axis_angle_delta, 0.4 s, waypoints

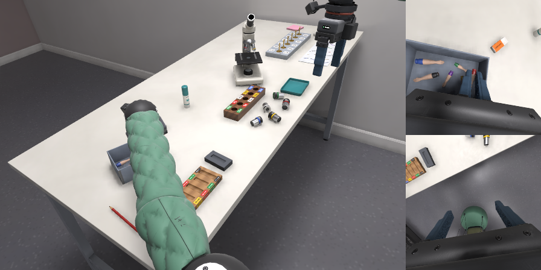R 789 -301 291, -1 13 -99, -1 -99 -12, 92. L 1166 53 55, 45 -28 -85, -29 -95 16, 9. Camera 497 421 641, 59 -53 -61, -71 -70 -8

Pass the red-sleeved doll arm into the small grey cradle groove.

right position: 4.2 3.9 -2.8; rotation: 0.99 0.08 -0.11 12.6; gripper: 7.8
left position: -0.7 0.6 5.0; rotation: -0.94 0.24 0.23 4.6; gripper: 0.7
